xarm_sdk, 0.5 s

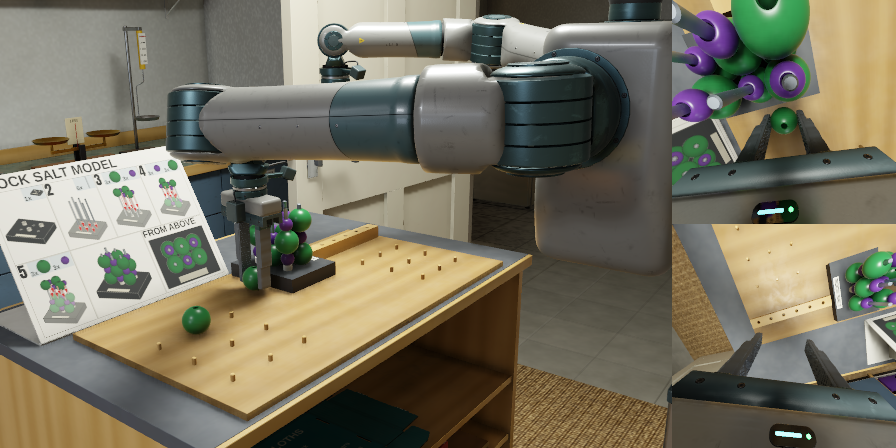R 750 -260 215, 0 0 -100, 42 91 0, 80. L 693 69 40, 0 -1 -100, -99 13 0, 47. Base. Camera -219 942 502, 61 -75 -27, -78 -63 -2
right.set_servo_cartesian([750.2, -259.8, 214.7, 179.9, 0.0, 154.9])
right.set_gripper_position(531)
left.set_servo_cartesian([693.3, 68.6, 39.6, -179.9, -0.3, -97.6])
left.set_gripper_position(311)
base.move(0.0, 0.0, 0.0)

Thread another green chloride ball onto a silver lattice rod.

right.set_servo_cartesian([750.1, -259.9, 214.7, 179.9, 0.0, 154.9])
left.set_servo_cartesian([694.0, 63.5, 128.0, -179.9, -0.3, -109.9])
left.set_gripper_position(272)
